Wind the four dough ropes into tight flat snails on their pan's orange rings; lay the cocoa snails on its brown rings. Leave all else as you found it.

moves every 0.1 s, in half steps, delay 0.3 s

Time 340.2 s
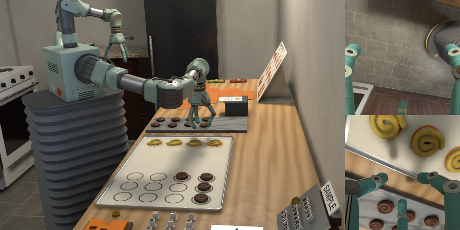C518 R520648674499600500404499528056t500464647i532518647m468518647e489596607 L414602852500600500553500415142t500582647i571459647m429459647e351526824

R509500545
hold
hold
hold
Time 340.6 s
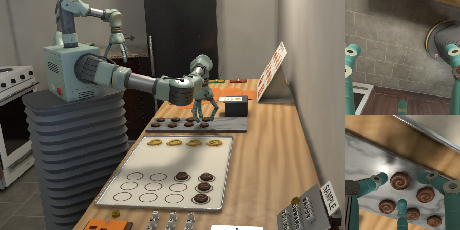C518 R524649694499600500404499528056t500464647i532518647m468518647e499600628 L414603852500600500553500415142t500582647i571459647m429459647e351526824

hold
hold
hold
hold
R498496495
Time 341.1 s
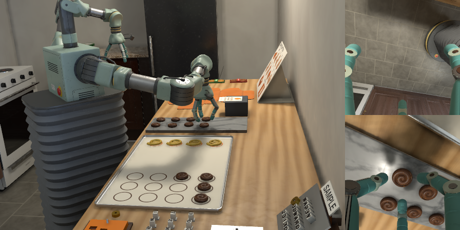C518 R525649695500600500404500528056t500464647i532518647m468518647e500600630 L414602852500600500553500415142t500582647i571459647m429459647e351526824

hold
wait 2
R498498499
hold
hold
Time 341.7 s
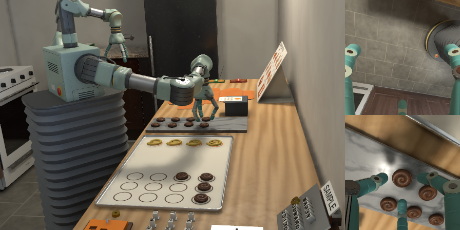C518 R525649695500600500404500528056t500464647i532518647m468518647e500600630 L414602852500600500553500415142t500582647i571459647m429459647e351526824

R498510499
R497522501
R499534502
R499536502t500504500i496498500m504498500
R497532501t500503499i496498499m504498499
R498524499t500503500i497499500m503499500
Rt500505500i496498500m504498500
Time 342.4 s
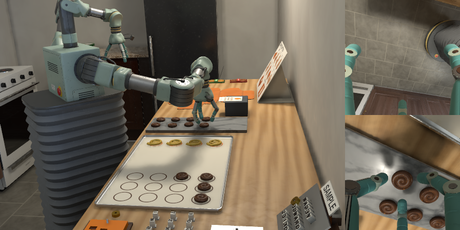C518 R525652695500600500404500528056t500464647i532518647m468518647e500602630 L414602852500600500553500415142t500582647i571459647m429459647e351526824

hold
Rt500505500i496498500m504498500
Rt500505500i496498500m504498500
Rt500500501i499499500m504498500
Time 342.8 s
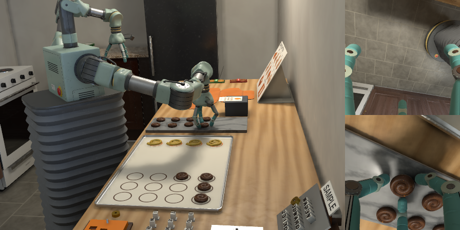C518 R525657695500600500404500528048t500468646i528516646m472516646e499605630 L414602852500600500553500415142t500582647i571459647m429459647e351526824

Rt500502499i496498499m504498499
R498500499t500503498i496497498
R498498499
R498486499t500503499
R497470496m503498499
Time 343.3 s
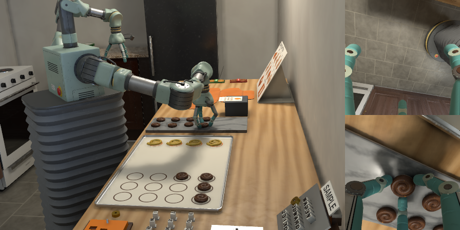C518 R525657695500600500404500528042t500472647i525515647m475515647e499605630 L414602852500600500553500415142t500582647i571459647m429459647e351526824

R495456484
R490450463i497499499
R482458426
R475470391
